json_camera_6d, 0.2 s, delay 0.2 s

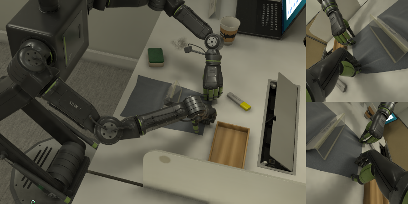R 175 88 1721, 5 73 68, 42 -64 65, 36, tips 15 21 124, 21 72 125, 4 73 125, -12 72 122, -28 75 109. L 217 -19 1834, 2 74 67, 11 -67 74, 0, tips 14 -37 126, 20 -49 125, 3 -47 126, -13 -46 122, -28 -49 109. Base. Camera 2020, 5 -71 -70
{"right": {"position": [0.175, 0.088, 1.721], "rotation": [-0.907, -0.252, 0.337, 0.418, -0.638, 0.647], "gripper": 0.036, "thumb": [0.015, 0.021, 0.124], "index": [0.021, 0.072, 0.125], "middle": [0.004, 0.073, 0.125], "ring": [-0.012, 0.072, 0.122], "little": [-0.028, 0.075, 0.109]}, "left": {"position": [0.217, -0.019, 1.834], "rotation": [-0.994, -0.056, 0.096, 0.109, -0.666, 0.738], "gripper": 0.000, "thumb": [0.014, -0.037, 0.126], "index": [0.020, -0.049, 0.125], "middle": [0.003, -0.047, 0.126], "ring": [-0.013, -0.046, 0.122], "little": [-0.028, -0.049, 0.109]}, "base": [0.000, 0.000, 0.000]}

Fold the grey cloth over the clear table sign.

{"right": {"position": [0.176, 0.090, 1.726], "rotation": [-0.907, -0.254, 0.335, 0.417, -0.640, 0.645], "gripper": 0.017, "thumb": [0.015, 0.025, 0.124], "index": [0.021, 0.068, 0.125], "middle": [0.004, 0.068, 0.125], "ring": [-0.012, 0.067, 0.122], "little": [-0.028, 0.069, 0.109]}, "left": {"position": [0.217, -0.017, 1.837], "rotation": [-0.994, -0.060, 0.094, 0.110, -0.665, 0.739], "gripper": 0.000, "thumb": [0.016, -0.053, 0.120], "index": [0.020, -0.042, 0.123], "middle": [0.004, -0.044, 0.124], "ring": [-0.013, -0.046, 0.122], "little": [-0.028, -0.050, 0.109]}, "base": [0.000, 0.000, 0.000]}
